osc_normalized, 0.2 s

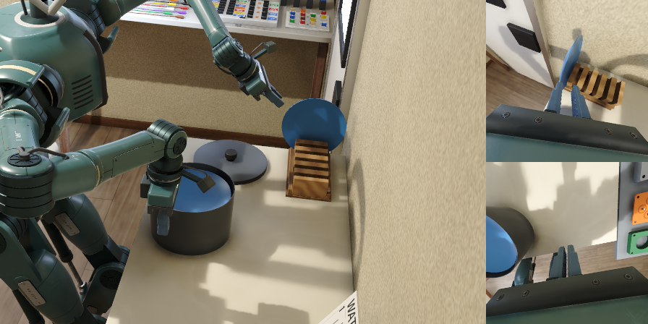R 343 -270 184, -1 0 -100, 0 -100 0, 5. L 550 296 191, 66 26 -70, 25 -96 -12, 18. Base. Camera 518 -1336 1081, -2 83 -56, 99 8 8

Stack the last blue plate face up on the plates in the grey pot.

[0.000, 0.000, 0.000, 0.000, 0.000, 0.000, 0.86, 0.115, 0.100, -0.078, 0.121, -0.103, 0.036, 0.67, 0.000, 0.000, 0.000]
